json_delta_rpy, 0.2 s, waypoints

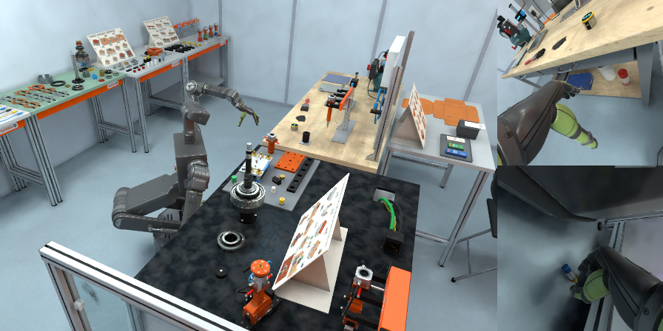R 131 -352 64, 39 -42 -82, 61 79 -12, 21, tips 15 22 124, 15 72 125, 6 44 75, -10 40 66, -21 39 60. L 406 215 835, 0 0 -100, -100 0 0, 96, tips 15 12 123, 21 -106 124, 4 -106 125, -13 -107 122, -28 -104 102. Base. Camera -87 -1783 1834, 21 82 -54, 97 -23 3

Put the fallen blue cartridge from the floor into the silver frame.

{"right": {"position": {"x": 16.0, "y": 3.5, "z": -9.6}, "rotation": {"roll": 1.7, "pitch": -0.8, "yaw": 0.5}, "grip": 0.23, "thumb": {"thumb_x": 0.1, "thumb_y": -0.4, "thumb_z": 0.0}, "index": {"index_x": -0.5, "index_y": 0.2, "index_z": 0.0}, "middle": {"middle_x": 0.2, "middle_y": -0.5, "middle_z": -0.4}, "ring": {"ring_x": -0.1, "ring_y": 0.1, "ring_z": -0.2}, "little": {"little_x": 0.1, "little_y": 0.0, "little_z": -0.5}}, "left": {"position": {"x": -0.1, "y": 0.0, "z": -0.1}}}
